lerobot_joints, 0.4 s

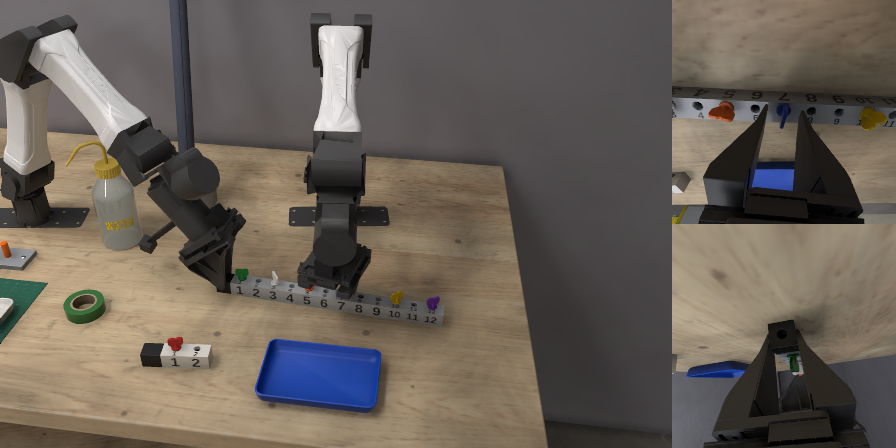R joints 59 21 109 13 80 -14, 278 95 20, 15 59 -79, -97 24 -1, 25. L joints 3 9 113 58 90 -19, 323 300 42, 1 0 -100, 38 92 0, 33. Camera 1117 256 710, -82 3 -57, 3 100 1
{"right_j1.pos": 58.5, "right_j2.pos": 20.7, "right_j3.pos": 109.3, "right_j4.pos": 13.4, "right_j5.pos": 79.5, "right_j6.pos": -14.3, "right_grip.pos": 33, "left_j1.pos": 3.0, "left_j2.pos": 9.2, "left_j3.pos": 112.7, "left_j4.pos": 57.5, "left_j5.pos": 89.8, "left_j6.pos": -19.4, "left_grip.pos": 43}

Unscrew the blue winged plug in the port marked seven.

{"right_j1.pos": 58.5, "right_j2.pos": 20.7, "right_j3.pos": 109.3, "right_j4.pos": 13.4, "right_j5.pos": 79.5, "right_j6.pos": -14.3, "right_grip.pos": 19, "left_j1.pos": 3.0, "left_j2.pos": 9.2, "left_j3.pos": 112.8, "left_j4.pos": 57.4, "left_j5.pos": 89.8, "left_j6.pos": -19.4, "left_grip.pos": 0}
